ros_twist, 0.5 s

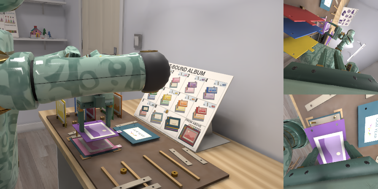R 399 -24 85, 0 0 -100, 100 0 0, 83. L 427 294 217, -22 -94 -24, 18 -29 94, 22. Camera 111 -741 401, 53 81 -25, 84 -54 5

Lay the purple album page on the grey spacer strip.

right_twist: {linear: {x: 0.000, y: 0.000, z: 0.000}, angular: {x: 0.00, y: 0.00, z: 0.00}}
right_gripper: {position: 0.073}
left_twist: {linear: {x: -0.008, y: 0.045, z: 0.006}, angular: {x: 0.00, y: 0.00, z: 0.04}}
left_gripper: {position: 0.022}
